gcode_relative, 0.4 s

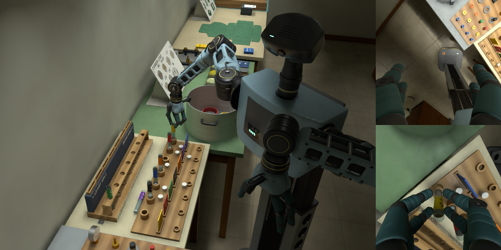R 20 -639 133, 0 0 -100, -6 100 0, 15, tips 19 -16 130, 19 15 131, -19 17 131, -19 -17 131. L 349 215 526, 0 0 -100, 0 -100 0, 112, tips 19 66 131, 19 -66 131, -19 -66 131, -19 66 131. Base. Camera 853 563 1189, -49 -64 -59, -81 59 2

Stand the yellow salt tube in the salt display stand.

T1 G91 G1 X8.8 Y4.0 Z73.8 A0.0 B0.0 C0.0 S12.8
T1 M100 (thumb) 0.0 0.2 1.1
T1 M100 (index) 0.0 0.9 0.7
T1 M100 (middle) 0.0 0.9 0.5
T1 M100 (ring) 0.0 -0.8 0.5
